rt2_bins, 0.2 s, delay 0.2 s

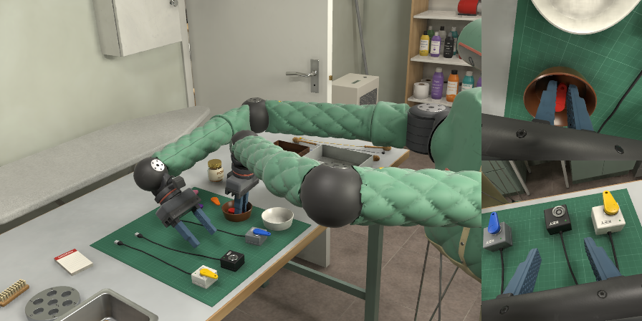R 786 -179 63, -46 58 -67, 78 62 0, 60. L 638 -337 23, 10 -12 -99, 76 65 0, 15. Camera 998 924 750, -26 -88 -40, -95 31 -6

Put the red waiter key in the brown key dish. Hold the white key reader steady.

0 128 128 128 128 128 128 116 127 128 128 128 128 128 186
